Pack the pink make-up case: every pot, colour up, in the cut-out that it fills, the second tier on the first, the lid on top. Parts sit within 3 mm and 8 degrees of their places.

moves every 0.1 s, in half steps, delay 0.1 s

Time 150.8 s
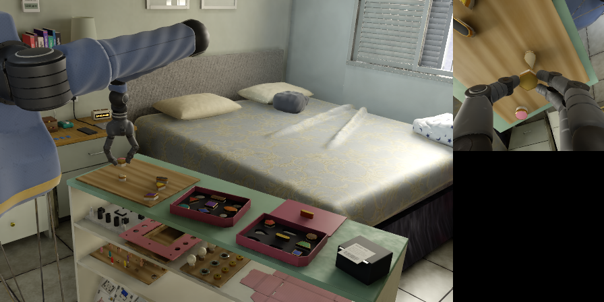C520 R403674691500600500404500472030t500472677i515525678m485525679e477540628

R607496445501504498500m500490497e579486429
R607498445501506498500e576486426
R606498442499506497500
R605496444499504497500
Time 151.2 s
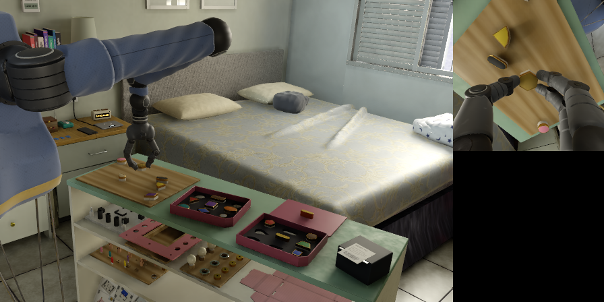C520 R424674681501600501403501475030t500472677i515524678m485525678e490537616

R605498444499504497500
R607498445498506499500e559492419
R608498443498506499500
R605498444499504497500
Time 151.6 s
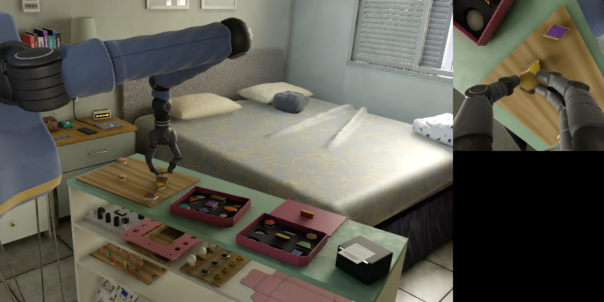C520 R448674669502600501402502478030t500472677i515524678m485525678e505535598

R607498445499504497500e552498412
R606496447499506497500e544492414
R604496446499506497500e542500413
R605498444499504497500e538502411
